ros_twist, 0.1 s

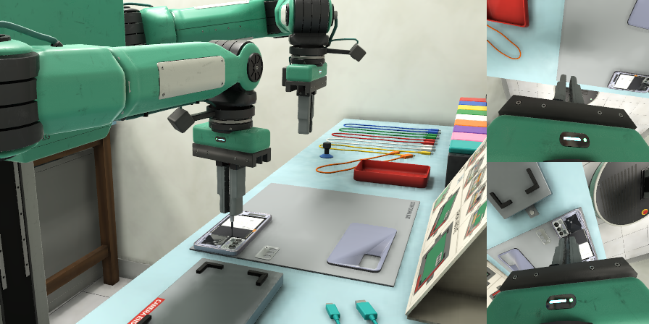R 492 -87 61, 0 0 -100, -97 23 0, 8. L 520 198 131, -1 0 -100, -1 -100 0, 8. Base. Camera 808 -786 337, -38 89 -26, 92 39 0

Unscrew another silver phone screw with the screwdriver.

right_twist: {linear: {x: 0.013, y: 0.003, z: 0.001}, angular: {x: -0.02, y: 0.03, z: 2.23}}
right_gripper: {position: 0.000}
left_twist: {linear: {x: 0.000, y: 0.000, z: 0.000}, angular: {x: 0.00, y: 0.00, z: 0.00}}
left_gripper: {position: 0.009}
cmd_vel: {linear: {x: 0.000, y: 0.000}, angular: {z: 0.00}}
